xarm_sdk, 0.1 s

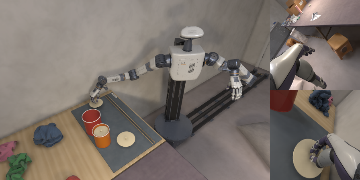R 145 -833 61, 1 -1 -100, 57 -82 1, 6, tips 15 35 124, 24 54 125, 7 58 125, -10 40 59, -21 40 53. L 440 250 342, 0 0 -100, -100 0 0, 96, tips 15 12 123, 21 -106 124, 4 -106 125, -13 -107 122, -28 -104 102. Base. Camera 1499 -494 1253, -78 2 -62, 4 100 -2
right.set_servo_cartesian([145.0, -833.2, 61.1, 179.5, 0.0, 34.6])
right.set_gripper_position(53)
right.move_thumb(15.4, 34.9, 123.8)
right.move_index(24.3, 54.0, 125.0)
right.move_middle(6.8, 57.6, 125.2)
right.move_ring(-9.5, 40.0, 58.7)
right.move_little(-21.3, 40.1, 53.4)
left.set_servo_cartesian([440.4, 249.8, 342.0, -180.0, 0.0, -90.0])
left.set_gripper_position(850)
left.move_thumb(15.0, 12.0, 123.1)
left.move_index(21.1, -105.7, 124.2)
left.move_middle(4.0, -106.2, 125.3)
left.move_ring(-12.6, -106.9, 121.5)
left.move_little(-28.2, -104.4, 102.2)
base.move(0.0, 0.0, 0.0)

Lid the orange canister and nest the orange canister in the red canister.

right.set_servo_cartesian([166.4, -803.5, 97.9, 177.1, -0.3, 32.6])
right.set_gripper_position(0)
right.move_thumb(18.4, 60.8, 112.8)
right.move_index(21.1, 42.1, 120.0)
right.move_middle(5.2, 44.1, 118.6)
right.move_ring(-9.5, 41.0, 57.1)
right.move_little(-21.3, 41.2, 51.4)
left.set_servo_cartesian([440.5, 250.5, 341.8, -180.0, 0.0, -90.0])
base.move(-0.1, 0.0, 0.0)
